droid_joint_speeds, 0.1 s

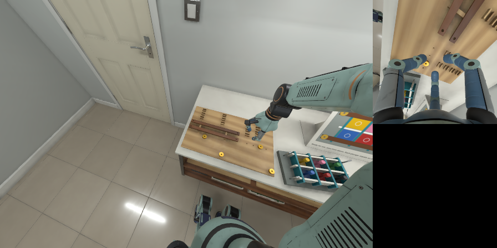R joints -1 17 110 0 44 4, 429 8 927, -1 0 -100, 100 -4 0, 40, tips 0 -28 147, 24 14 146, -24 14 146. Torso joints 239. Base. Head 19 58. Camera 40 233 1473, 51 18 -84, 33 -94 0

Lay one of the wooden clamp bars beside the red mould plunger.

[-0.65, 0.10, -0.15, -0.15, 0.05, 0.69, 0.72, 0.000, 0.000, 0.000, 0.000, 0.000, 0.000, 0.000, 0.000, 0.000, 0.000, 0.000, 0.000, 0.00, 0.00, 0.00]
